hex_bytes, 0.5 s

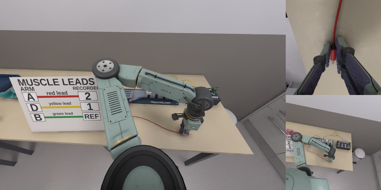R 221 510 203, 3 99 -11, 14 11 98, 11. Base. Camera 531, 0 73 68, 100 0 0

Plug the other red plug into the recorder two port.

7D27EC5177617FF9B2FFF800800800
